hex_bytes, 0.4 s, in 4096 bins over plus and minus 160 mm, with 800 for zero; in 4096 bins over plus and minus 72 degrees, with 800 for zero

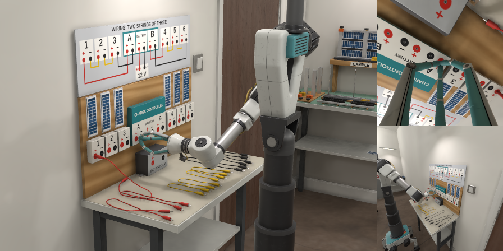R -188 664 2131, -86 4 51, -51 0 -86, 0, tips 0 -5 200, 5 3 200, -5 3 200. Base. Camera 1631, 0 27 96, 100 0 0

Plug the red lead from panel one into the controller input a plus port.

7F37EF84E800800800FFF800800800800800800800800800800800800
